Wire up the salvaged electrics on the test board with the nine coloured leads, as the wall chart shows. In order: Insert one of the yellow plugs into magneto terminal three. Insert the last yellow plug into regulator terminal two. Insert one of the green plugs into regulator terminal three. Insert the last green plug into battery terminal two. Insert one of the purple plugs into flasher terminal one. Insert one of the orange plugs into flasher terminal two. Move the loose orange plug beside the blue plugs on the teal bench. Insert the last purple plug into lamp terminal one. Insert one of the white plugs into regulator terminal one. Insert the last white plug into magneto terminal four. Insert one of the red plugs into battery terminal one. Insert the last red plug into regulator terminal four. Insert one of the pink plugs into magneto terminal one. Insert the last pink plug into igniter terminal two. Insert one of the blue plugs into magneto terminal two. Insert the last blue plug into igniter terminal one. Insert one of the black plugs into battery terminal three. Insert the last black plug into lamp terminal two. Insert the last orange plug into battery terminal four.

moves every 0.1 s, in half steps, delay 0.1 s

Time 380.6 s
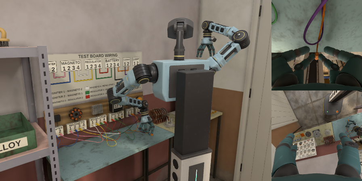C513 R632517633500600500407500463112t519434631i519566631m481566631r481434631e663490569 L520658598524594475573499569029t519523609i519477609m481489633r481511633e458577560

L472430494498420500500e443464442
L472438494498418500500
L472444496498418498500
L470450496498418498500
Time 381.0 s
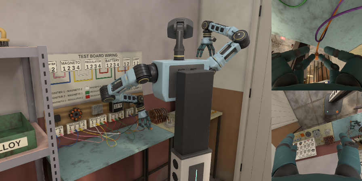C513 R632517633500600500407500463112t519434631i519566631m481566631r481434631e663490569 L516648598532594486541499591029t519523609i519477609m481489633r481511633e451573553

L470456498500420498500
L468462500500420500500
L467466502500420500500
L467472504498418500500
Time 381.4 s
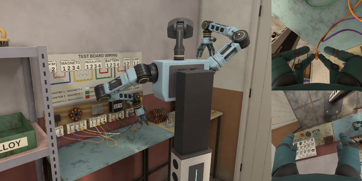C513 R632517633500600500407500463112t519434631i519566631m481566631r481434631e663490569 L512641598535594501498499600029t519523609i519477609m481489633r481511633e445569543

L467476506498418498500
L469480508500418498500
L468482510500418500500
L470486510500418500500
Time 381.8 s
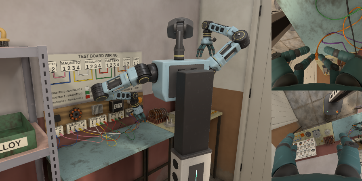C513 R632517633500600500407500463112t519434631i519566631m481566631r481434631e663490569 L506638600532593516455500589029t519523609i519477609m481489633r481511633e442566535

L470490512500418500500
L472492513500418500500e498498486
L472494515500418500500
L472494517500420500500
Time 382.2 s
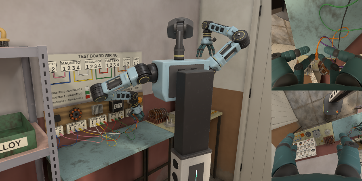C513 R632517633500600500407500463112t519434631i519566631m481566631r481434631e663490569 L501636603520594529417500556029t519523609i519477609m481489633r481511633e442565531

L471496521500418500500
L471498522500418500500
L470498526502418500500
L470502528500418500500
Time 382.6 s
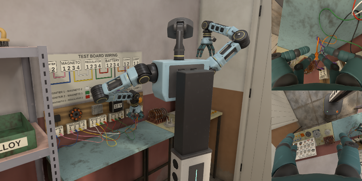C513 R632517633500600500407500463112t519434631i519566631m481566631r481434631e663490569 L497635606508594534402500520029t519523609i519477609m481489633r481511633e443568531

L470502532502418500500
L467506536500418500500e522534535
L463508540500420500500
L458514547500420500500
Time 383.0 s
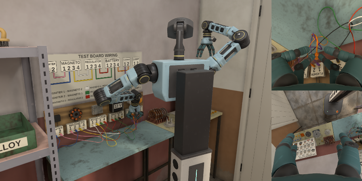C513 R632517633500600500407500463112t519434631i519566631m481566631r481434631e663490569 L491636612492594534403500476029t519523609i519477609m481489633r481511633e446573535

L453518552500424500500
L449526554502438500500
L449530552502456500500
L456530541502474500500
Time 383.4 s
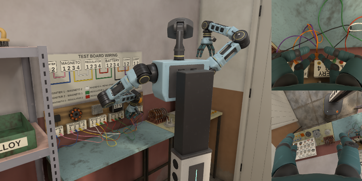C513 R632517633500600500407500463112t519434631i519566631m481566631r481434631e663490569 L483640620480594528420501441029t519523609i519477609m481489633r481511633e450578542

L468524530
L480516518
hold
hold
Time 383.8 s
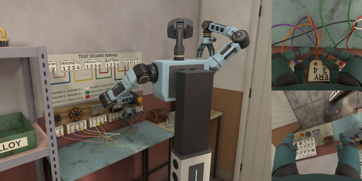C513 R632517633500600500407500463112t519434631i519566631m481566631r481434631e663490569 L478643625478594527425501434029t519523609i519477609m481489633r481511633e453580545

hold
hold
L498498502
L495494505500502502500
L493492511
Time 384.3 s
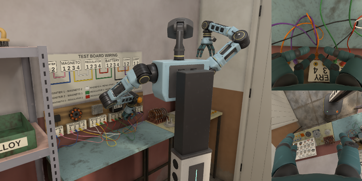C513 R632517633500600500407500463112t519434631i519566631m481566631r481434631e663490569 L478643626477594527425501434029t519523609i519477609m481489633r481511633e453580545

L490492513
L490492515
L488494515502500502500
L488496513
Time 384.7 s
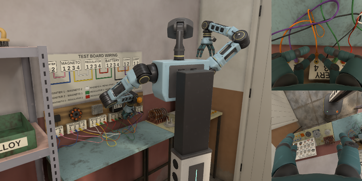C513 R632517633500600500407500463112t519434631i519566631m481566631r481434631e663490569 L476642628477593527424500435029t519523609i519477609m481489633r481511633e453580547

L488498513
L488498513
L488500513
L488502513
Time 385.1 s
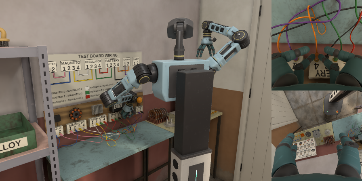C513 R632517633500600500407500463112t519434631i519566631m481566631r481434631e663490569 L475642631476593527424500435029t519523609i519477609m481489633r481511633e453580548

L488502513
L486502512
L486502512
L486502512
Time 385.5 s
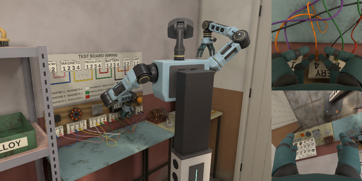C513 R632517633500600500407500463112t519434631i519566631m481566631r481434631e663490569 L473643632476593527424500435029t519523609i519477609m481489633r481511633e454580549

L488502513
L489502511
L491502511
L493502507
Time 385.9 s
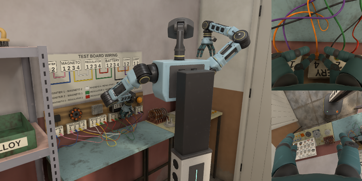C513 R632517633500600500407500463112t519434631i519566631m481566631r481434631e663490569 L472643634476593527424500435029t519523609i519477609m481489633r481512633e454580550

hold
L496500501
L498500500
hold
hold
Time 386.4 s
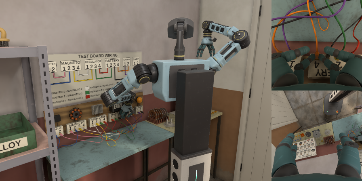C513 R632517633500600500407500463112t519434631i519566631m481566631r481434631e663490569 L472643634476593527424500435029t519523609i519477609m481489633r481512633e454580550

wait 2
Lm500490500r500507500
Lr500511500
Lm500491499
Lm500494499
